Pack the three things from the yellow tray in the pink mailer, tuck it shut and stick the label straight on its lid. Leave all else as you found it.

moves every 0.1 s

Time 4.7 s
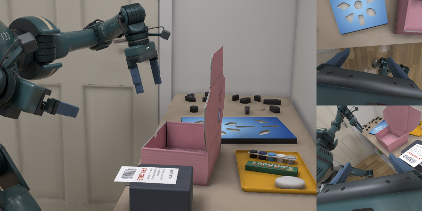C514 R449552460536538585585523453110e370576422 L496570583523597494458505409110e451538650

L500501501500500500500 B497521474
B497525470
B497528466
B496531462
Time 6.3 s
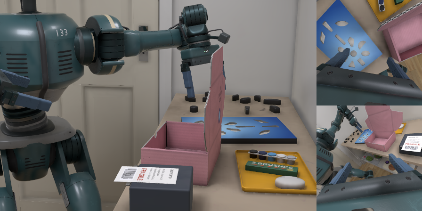C514 R439552476571538559555523420110e351576479 L537570564518597484421505438110e529538644

B497522473
B497518477
B498514482
B499510487
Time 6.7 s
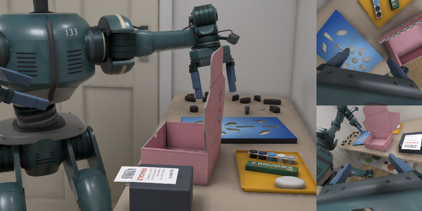C514 R438552479575538554548523416110e351576488 L543570560517597483417504445110e540538640

B499506493
hold
L500499500
hold
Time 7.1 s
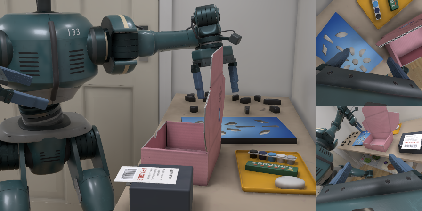C514 R438552480576538552547523415110e351576490 L544570558516597482416505446110e541538639

hold
hold
L504502503500499500460
L509506507500498501460
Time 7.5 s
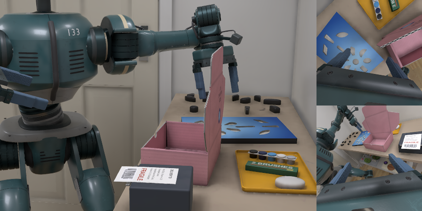C514 R438552480576538552547523415110e351576490 L545570559516597483416505446106e541538640

L516511512500496501460
L523515514500495502460
L530519511499494502460
L534523506499492503462
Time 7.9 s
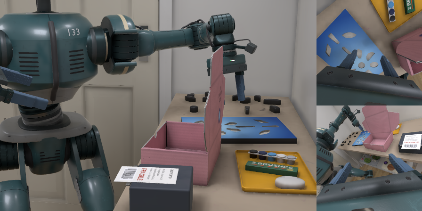C514 R438552480576538552547523415110e351576490 L556578564515597483421501439065e537537646

L534523495499492503500
L532521483499492503500
L526516470499492503500
L519511461499492503500
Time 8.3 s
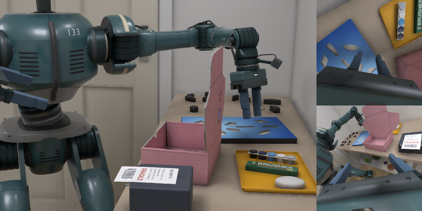C514 R438552480576538552547523415110e351576490 L569586556511598484429496429041e542537639

L512507455500492502500
L506503452501491501500
L502500450502491501500
L499499451502491501500
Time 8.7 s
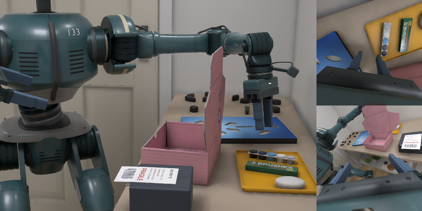C514 R438552480576538552547523415110e351576490 L572588537511599487438496422041e550540617

L497499451502490501500e508501447
L496498451502490501500e504499446
L495498451503491500500e499500445
L494499453503491500500e495501447
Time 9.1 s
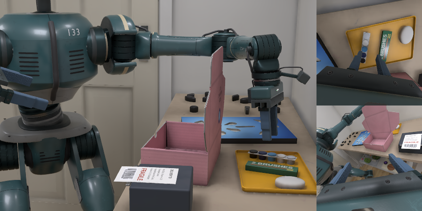C514 R438552480576538552547523415110e351576490 L570587513510599493452499413041e552541593

L494499458502492501500e492499454
L495500466501493501500e492497461
L496501475500495500500e492499473
L498500484500497500500
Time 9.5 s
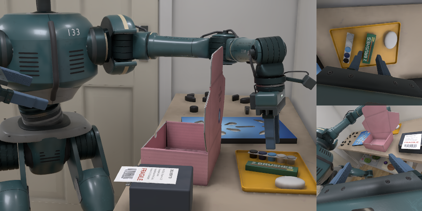C514 R438552480576538552547523415110e351576490 L569587500510599496460500408041e549540576

L499500493
hold
hold
L500500500
L500501500
